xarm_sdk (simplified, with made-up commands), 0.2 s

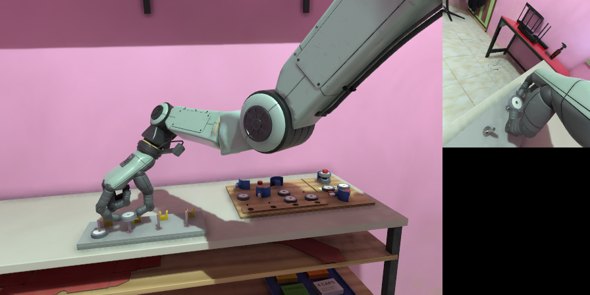R 558 -433 50, 1 1 -100, 92 39 2, 20, tips 23 29 128, 23 83 130, 8 52 82, -13 49 74. Base. Camera 385 254 378, -9 -97 -23, -99 10 -4
arm.set_servo_cartesian([557.6, -432.8, 49.6, 179.0, -0.2, 113.2])
arm.set_gripper_position(144)
arm.move_thumb(22.7, 28.9, 128.5)
arm.move_index(23.2, 82.8, 130.4)
arm.move_middle(8.0, 52.2, 82.1)
arm.move_ring(-13.1, 49.1, 73.8)
base.move(0.0, 0.0, 0.0)

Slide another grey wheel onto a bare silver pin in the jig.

arm.set_servo_cartesian([557.4, -432.5, 35.4, 179.0, -0.1, 113.1])
arm.set_gripper_position(118)
arm.move_thumb(22.4, 30.6, 127.7)
arm.move_index(23.6, 79.9, 129.5)
arm.move_middle(8.0, 52.2, 82.0)
arm.move_ring(-13.1, 48.7, 74.5)
base.move(-0.1, 0.0, 0.0)
